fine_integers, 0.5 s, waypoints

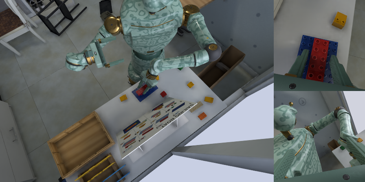R 428 -209 355, -26 96 -11, 94 22 -27, 110. L 527 -112 45, 31 -50 -81, -86 -52 -1, 46. Base. Camera 897 -127 942, -38 -2 -93, 11 99 -7
42772,-20935,35497,-12388,-12208,-7653,11000,52691,-11202,4504,23838,-13504,7776,4554,0,0,0

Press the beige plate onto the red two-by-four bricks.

42794,-20930,35467,-12393,-12211,-7660,11000,52684,-10790,6957,23841,-13507,7766,4554,-8,8,-2
